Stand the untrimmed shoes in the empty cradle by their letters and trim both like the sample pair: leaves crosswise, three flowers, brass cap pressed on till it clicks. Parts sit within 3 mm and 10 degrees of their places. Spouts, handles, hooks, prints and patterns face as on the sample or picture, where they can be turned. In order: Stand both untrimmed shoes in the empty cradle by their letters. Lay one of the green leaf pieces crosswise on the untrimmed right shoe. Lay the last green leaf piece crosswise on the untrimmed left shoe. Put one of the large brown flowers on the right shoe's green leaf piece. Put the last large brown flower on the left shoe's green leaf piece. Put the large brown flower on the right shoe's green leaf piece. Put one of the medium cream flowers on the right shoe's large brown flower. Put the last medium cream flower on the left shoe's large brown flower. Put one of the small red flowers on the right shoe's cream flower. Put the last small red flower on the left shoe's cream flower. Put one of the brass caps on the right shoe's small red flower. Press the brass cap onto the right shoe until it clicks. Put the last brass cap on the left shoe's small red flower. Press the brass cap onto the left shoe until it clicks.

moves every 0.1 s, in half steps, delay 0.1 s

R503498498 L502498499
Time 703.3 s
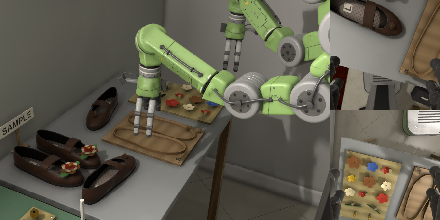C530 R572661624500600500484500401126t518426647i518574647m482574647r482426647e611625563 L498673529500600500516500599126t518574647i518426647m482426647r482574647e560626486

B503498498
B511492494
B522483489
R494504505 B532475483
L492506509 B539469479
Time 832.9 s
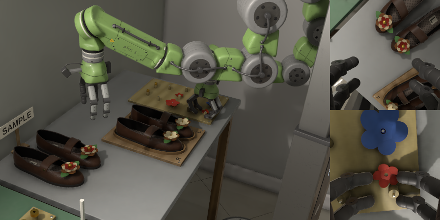C530 R551722624496600503584505445030t518477630i518523631m482523630r482477630e631665615 L458662525500600500459500591077t518547647i518453647m482453647r482547647e531625531

Rt500502501i500498500m500498500r500502500
Rt500501500i500499500m500499500r500501500
Ri500498500
hold
R502498501
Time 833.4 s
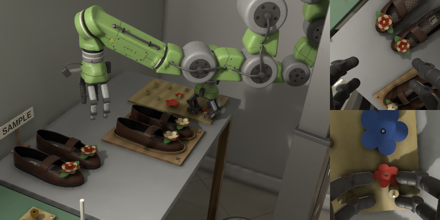C530 R551722624496600503584505445028t518478631i518522630m482521630r482479630e631665615 L458662525500600500459500591077t518547647i518453647m482453647r482547647e531625531

R502496501
R502492501m500499500r500501500
R502490501t500501500
R504486502
R504484502
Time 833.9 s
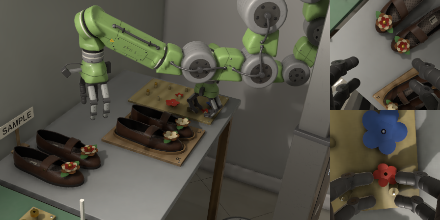C530 R551721624496600502584505445027t518478630i518521630m482520630r482479630e630664615 L458662525500600500459500591077t518547647i518453647m482453647r482547647e531625531

R504488502i500499500m500499500r500501500
hold
R502498501
Rt500501500i500499500r500501500
hold
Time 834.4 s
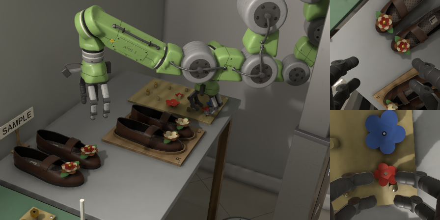C530 R551718624496600503584505445026t518479630i518520630m482519630r482480630e630664615 L458662525500600500459500591077t518547647i518453647m482453647r482547647e531625531

R503496499i500499500
R503486499
R503478499
R499470497500498500500m500499500
R492464485
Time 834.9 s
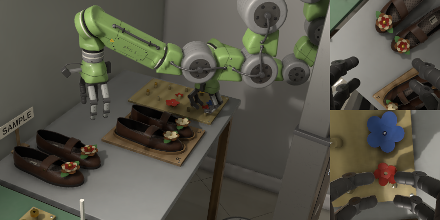C530 R551716624496600503584505445025t518479630i518520630m482519630r482481630e630663615 L458662525500600500459500591077t518547647i518453647m482453647r482547647e531625531

R483464467498496499500
R473466451499494497500
R466470438
R464476433498496499500
R462480432498494499500
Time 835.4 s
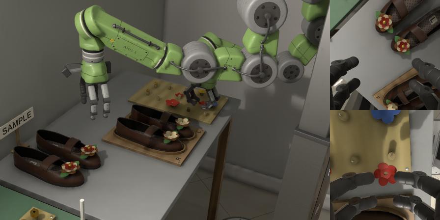C530 R545707614497600502586504448024t518480630i518520630m482518630r482481630e622662615 L458662525500600500459500591077t518547647i518453647m482453647r482547647e531625531

R463484430498494499500
R463490430498496499500m500501500r500499500
R462494432498496499500r500500501
R462496432498496499500
R463498430497494501500
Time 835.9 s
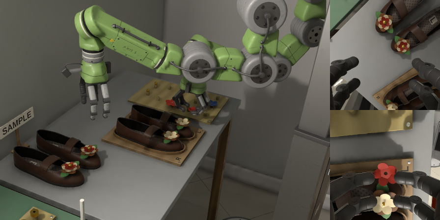C530 R536703596499600502588502452024t518480630i518520630m482519630r482481630e608660611 L458662525500600500459500591077t518547647i518453647m482453647r482547647e531625531

R463498430497494501500m500499500
R462498432498496499500r500500499
R463498435498496499500m500501500r500499499
R469498442497496501500
R479498458497496501500r500499500
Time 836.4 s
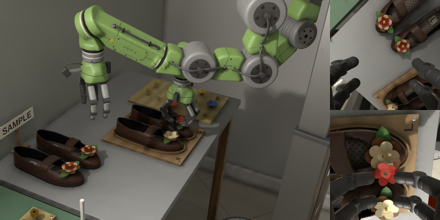C530 R524703575500600501590500456024t518480630i518520630m482519630r482481630e594656603 L458662525500600500459500591077t518547647i518453647m482453647r482547647e531625531

R488498474
hold
hold
hold
hold
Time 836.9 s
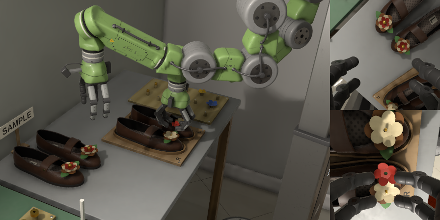C530 R520703569500600500591500458024t518480630i518520630m482520630r482480630e590654599 L458662525500600500459500591077t518547647i518453647m482453647r482547647e531625531

R502500501
R501500498
R496500487
R490500470501500503500
R485500459502500505500
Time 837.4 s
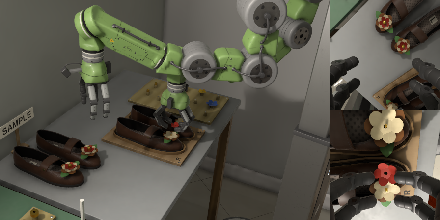C530 R519703567500600500591500458024t518480630i518520630m482520630r482480630e589654599 L458662525500600500459500591077t518547647i518453647m482453647r482547647e531625531

R483500453502498505500
R489506468
R497512487
R501514498
R502512501
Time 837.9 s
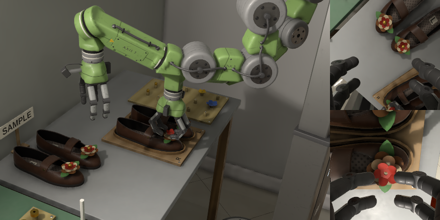C530 R515706558498600502591503459024t518480630i518520630m482520630r482480630e585652594 L458662525500600500459500591077t518547647i518453647m482453647r482547647e531625531

Ri500499500m500498500r500501500
hold
hold
R504502500
R504504500i500501500m500501500r500499500
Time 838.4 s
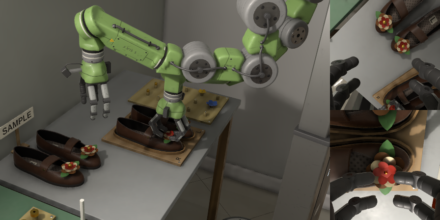C530 R515707558497600501591503459024t518480630i518519630m482518630r482481630e585652594 L458662525500600500459500591077t518547647i518453647m482453647r482547647e531625531

Rm500502500
Rt500499500i500502500m500503500r500498500
Rt500498500i500502500m500503500r500497500
Ri500502500
hold
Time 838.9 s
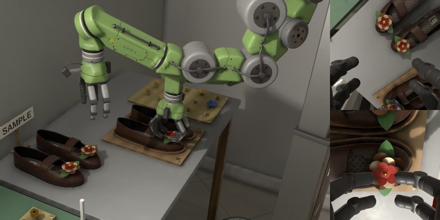C530 R516708558497600501591503459027t518479630i518521631m482521630r482479630e586652594 L458662525500600500459500591077t518547647i518453647m482453647r482547647e531625531

Rt500498500i500502500m500502500r500498500
Rt500496500i500504500m500504500r500496500
hold
hold
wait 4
R504486502
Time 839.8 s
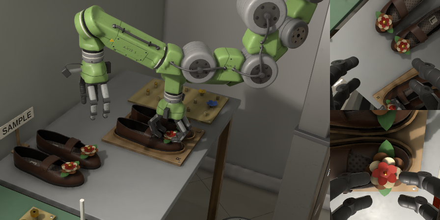C530 R516708558497600501591503459036t518474630i518526631m482526630r482474630e586652594 L458662525500600500459500591077t518547647i518453647m482453647r482547647e531625531

R503474504
R504478518
R508490538500498500500
R510498565500496500500
R513498587500496500500
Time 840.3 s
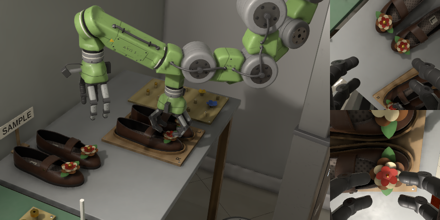C530 R516704561497600501591503459036t518474630i518526631m482526630r482474630e587653596 L458662525500600500459500591077t518547647i518453647m482453647r482547647e531625531

R515496599500494500500
R515496604501494498500
R515496604501494498500
R515496604501494498500
R515498604501494498500
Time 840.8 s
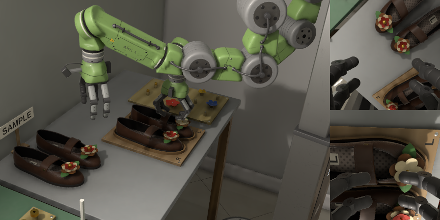C530 R519703589497600500593503464036t518474630i518526631m482526630r482474630e594656607 L458662525500600500459500591077t518547647i518453647m482453647r482547647e531625531

R514500606501494498500
R515504604501494498500
R513510603503494499500
R513518603503492499500
R514520601500492500500
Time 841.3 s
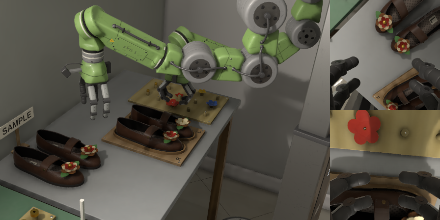C530 R523704618499600500595501470036t518474630i518526631m482526630r482474630e599657616 L458662525500600500459500591077t518547647i518453647m482453647r482547647e531625531

R514524601500494500500
R515524599503494499500
R514522597503494499500
R512520589
R511516568500496500500
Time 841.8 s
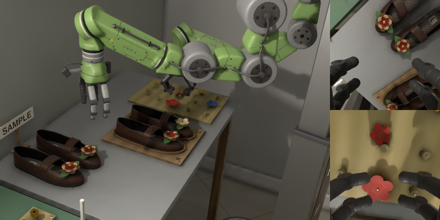C530 R526711645500600500597500476036t518474630i518526631m482526630r482474630e600658623 L458662525500600500459500591077t518547647i518453647m482453647r482547647e531625531

R507510544
R505504521
hold
hold
hold
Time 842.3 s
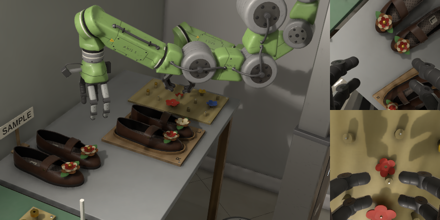C530 R527713656500600499598500478036t518474630i518526631m482526630r482474630e599658627 L458662525500600500459500591077t518547647i518453647m482453647r482547647e531625531

R503512499503500504500
R503526499504500506500
R503528499501500507500
R503526499501500507500
R502522501
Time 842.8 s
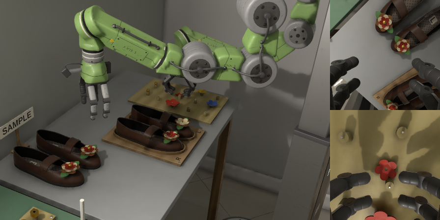C530 R527718655496600501597504478036t518474630i518526631m482526630r482474630e601659626 L458662525500600500459500591077t518547647i518453647m482453647r482547647e531625531

R503520499
R502510501
hold
hold
Rt500505500i500497500m500497500r500502500
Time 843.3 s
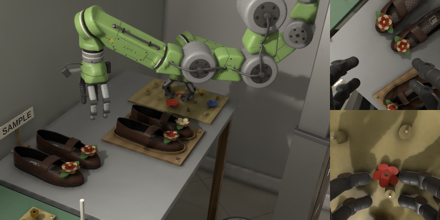C530 R527722656495600501597505478036t518474630i518526631m482526630r482474630e602661625 L458662525500600500459500591077t518547647i518453647m482453647r482547647e531625531

Ri500495500m500495500r500505500
hold
Rt500499500i500499500m500499500r500501500
Rt500499500i500500499
Ri500499499m500500499r500499500
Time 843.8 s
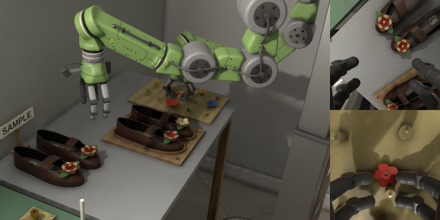C530 R527722656495600501597506478029t518478630i518522631m482522630r482478630e602661625 L458662525500600500459500591077t518547647i518453647m482453647r482547647e531625531

Rt500501500
Rm500499500r500501500
hold
hold
R502496501r500501500
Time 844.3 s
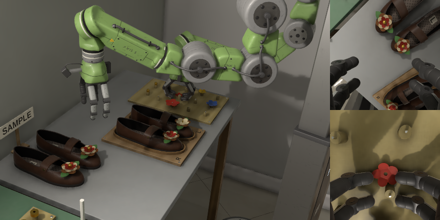C530 R527722656495600501597506478027t518478630i518521630m482521630r482478630e602661625 L458662525500600500459500591077t518547647i518453647m482453647r482547647e531625531

R502494501
R502490501t500501500i500499500
R504488502m500499500
R504486502r500501500
R502486501
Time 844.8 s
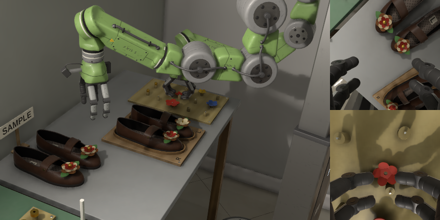C530 R527720656495600501597506478026t518479630i518521630m482521630r482478630e602660625 L458662525500600500459500591077t518547647i518453647m482453647r482547647e531625531

R502490501
Rm500499500r500501500
hold
Rt500501500i500499500
R502496501
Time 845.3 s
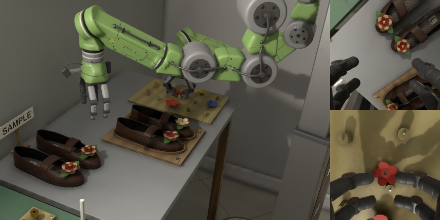C530 R527718656495600501597506478026t518479630i518521630m482520630r482479630e602660625 L458662525500600500459500591077t518547647i518453647m482453647r482547647e531625531

R503490499r500501500
R503480499
R503470495i500499500
R503462486500502500500t500501500
R505466458499504497500
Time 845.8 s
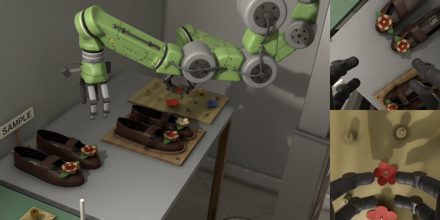C530 R527713655494600501597506478025t518479631i518520630m482520630r482480630e602659625 L458662525500600500459500591077t518547647i518453647m482453647r482547647e531625531

R505474431499504497500
R504480417499504497500
R506484411499506497500
R507486410499506497500
R506486411498504499500
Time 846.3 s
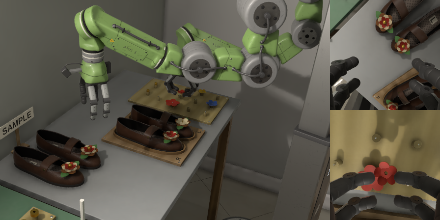C530 R528707635497600502596504473024t518480631i518520630m482520630r482480630e605659620 L458662525500600500459500591077t518547647i518453647m482453647r482547647e531625531

R506484411496504498500
R506484411497504496500
R506490411499504497500
R506492411498504499500
R506494411496504498500
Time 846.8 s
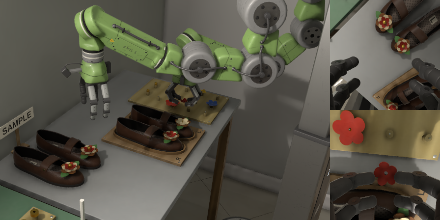C530 R529704612499600502595502470024t518480631i518520630m482520630r482480630e606659614 L458662525500600500459500591077t518547647i518453647m482453647r482547647e531625531

R506496416496504498500
R506498434498504499500
R504498455498502499500
R503498477
hold
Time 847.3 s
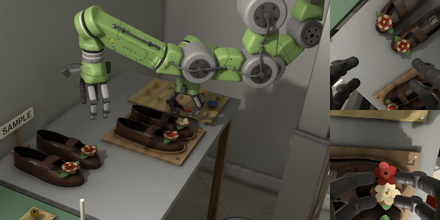C530 R530703592500600501594500466024t518480631i518520630m482520630r482480630e604658610 L458662525500600500459500591077t518547647i518453647m482453647r482547647e531625531

hold
hold
hold
R497500483501498503500
R493502465502496505500
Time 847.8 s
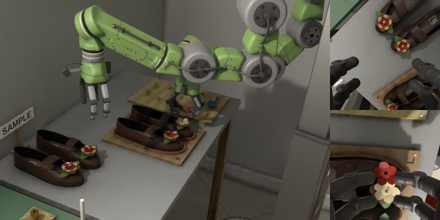C530 R530703591500600500594500467024t518480631i518520630m482520630r482480630e603658610 L458662525500600500459500591077t518547647i518453647m482453647r482547647e531625531

R489502454502494505500
R487502453501494507500
R493508470502496505500
R499512488
R503514499
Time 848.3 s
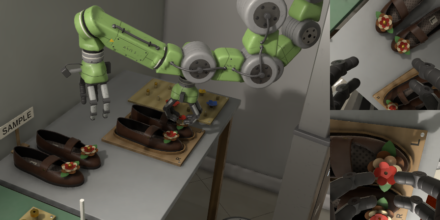C530 R527705581495600502596505471024t518480631i518520630m482520630r482480630e601659606 L458662525500600500459500591077t518547647i518453647m482453647r482547647e531625531

R504512502
hold
hold
hold
R500502500
R502504501
